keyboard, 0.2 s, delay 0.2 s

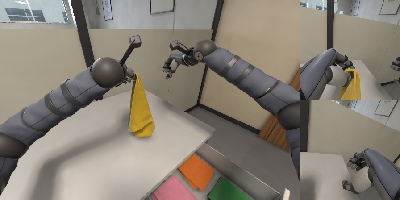R 82 186 590, -40 87 30, -11 -37 92, 40, tips 15 20 124, 21 74 125, 4 74 125, -13 75 122, -28 76 109. L -67 166 487, 46 61 65, 63 29 -72, 0, tips 17 -46 121, 23 -59 125, 4 -56 125, -13 -53 122, -28 -55 109. Base. Head -8 30. Camera 1308, 0 50 87, 100 0 0

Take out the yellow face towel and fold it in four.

R> x1
